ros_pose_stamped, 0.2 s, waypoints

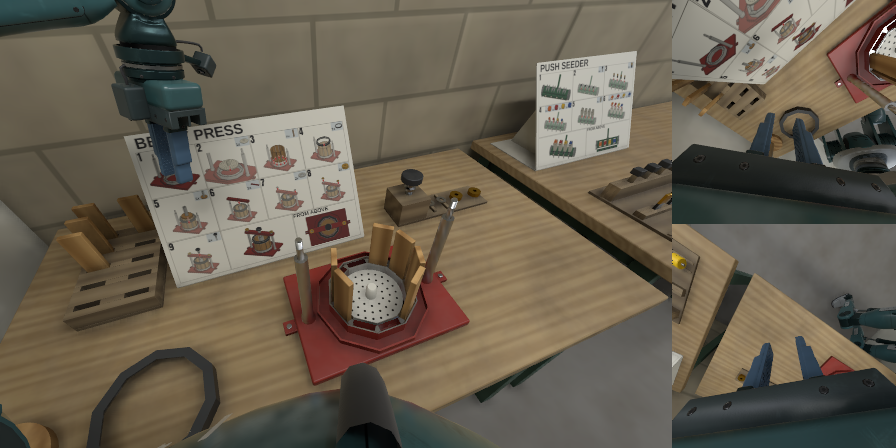R 455 -493 284, 0 1 -100, -95 31 0, 33. L 443 266 272, -18 9 -98, -49 -87 1, 27. Base. Head 5 43. Camera 112 7 492, 73 6 -68, 8 -100 0
right_pose: {position: {x: 0.4555, y: -0.4932, z: 0.2844}, orientation: {x: -0.587, y: 0.809, z: 0.003, w: 0.001}}
right_gripper: {position: 0.0327}
left_pose: {position: {x: 0.4429, y: 0.2661, z: 0.2717}, orientation: {x: -0.962, y: 0.251, z: 0.101, w: 0.022}}
left_gripper: {position: 0.0269}
base: {forward: 0.0000, left: 0.0000, turn_left: 0.000}
head: {pan: 0.080, tilt: 0.751}

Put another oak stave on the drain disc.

right_pose: {position: {x: 0.4552, y: -0.4932, z: 0.2841}, orientation: {x: -0.589, y: 0.808, z: 0.003, w: 0.000}}
left_pose: {position: {x: 0.4680, y: 0.3283, z: 0.2817}, orientation: {x: -0.940, y: 0.335, z: 0.068, w: 0.023}}
base: {forward: -0.0006, left: -0.0002, turn_left: 0.000}
head: {pan: 0.078, tilt: 0.738}
